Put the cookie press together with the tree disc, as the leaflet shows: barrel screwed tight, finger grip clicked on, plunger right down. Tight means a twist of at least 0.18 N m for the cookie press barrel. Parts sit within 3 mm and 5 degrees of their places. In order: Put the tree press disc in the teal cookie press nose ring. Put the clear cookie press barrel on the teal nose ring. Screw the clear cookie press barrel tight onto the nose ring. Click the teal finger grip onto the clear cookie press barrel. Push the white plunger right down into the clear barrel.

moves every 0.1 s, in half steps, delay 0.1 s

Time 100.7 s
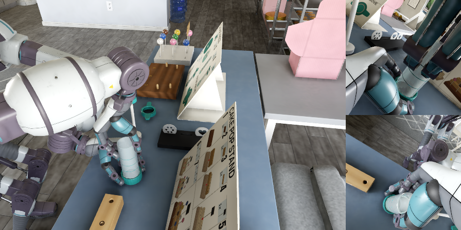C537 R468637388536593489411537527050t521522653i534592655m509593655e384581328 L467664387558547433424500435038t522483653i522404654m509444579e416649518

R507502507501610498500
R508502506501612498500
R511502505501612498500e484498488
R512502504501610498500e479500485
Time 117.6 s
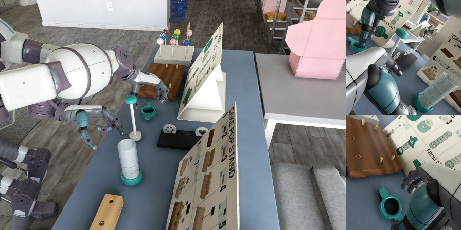C537 R476653470500600500584500554084t521506653i534610655m509610654e405571353 L447648410558547433424500434056t521494653i521390655m509446593e415651536

R497538515500502500500t500507500i500495500m500495500e516522512
R497536510
R499528504t500506500i500495500m500495500
R499522502i500495500m500495500
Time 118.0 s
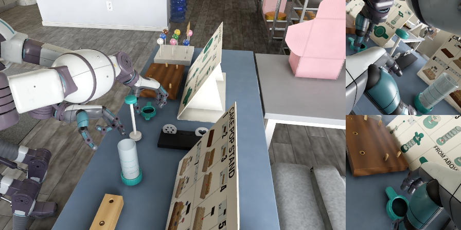C537 R475661473500600500585500553075t521511653i534606655m509606654e408575356 L447648411558547433424500434056t521494653i521390655m509446593e415651536

Rt500507500i500497500m500497500
R500504500t500500501i500499500m500499500
Rt500504500i500498500m500498500
Rt501513499i499493499m500493499
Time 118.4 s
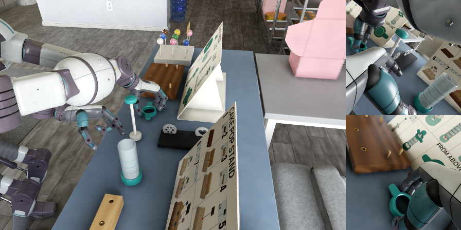C537 R475664473500600500585500553065t522517653i534602655m509602654e408576356 L447648411558547433424500434056t521494653i521390655m509446593e415651536

Rt502527496i499486499m500486498
Rt503538491i498479497m499480496
Rm499482496
Rt502536490i498479496m499480495
